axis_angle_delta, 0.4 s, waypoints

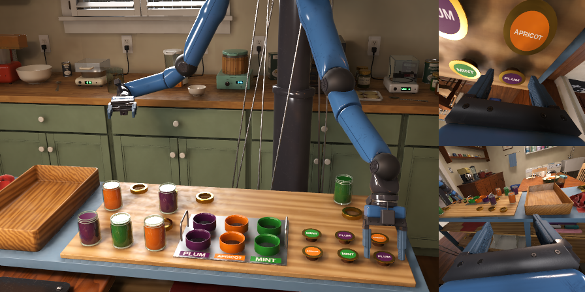R 470 -407 182, 57 81 -17, 82 -58 0, 86. L 382 743 39, 33 29 -90, -66 75 0, 74. Base. Camera 1359 1242 731, -61 -71 -36, -76 66 -2

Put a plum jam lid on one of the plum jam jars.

right position: 0.0 0.0 0.0
left position: 0.0 0.0 0.0; gripper: 3.4
base: 0.0 0.0 0.0
